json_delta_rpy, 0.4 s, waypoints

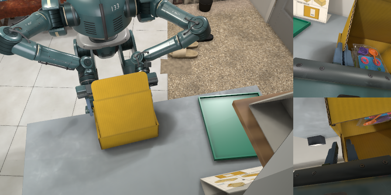R 503 -114 877, 85 3 -52, -5 100 -2, 22. L 499 121 874, 96 -1 -28, -1 -100 -1, 2. Base. Camera 1205 -64 1824, -60 15 -79, 25 97 -1

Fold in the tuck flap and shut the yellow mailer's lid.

{"right": {"position": {"x": -39.0, "y": -1.0, "z": 11.4}, "rotation": {"roll": -2.9, "pitch": 11.5, "yaw": 3.3}}, "left": {"position": {"x": 0.0, "y": -0.1, "z": -1.1}, "rotation": {"roll": 0.0, "pitch": 0.5, "yaw": 0.0}, "grip": 0.00}, "base": {"forward": 0.1, "left": 0.1, "turn_left": 0.0}}
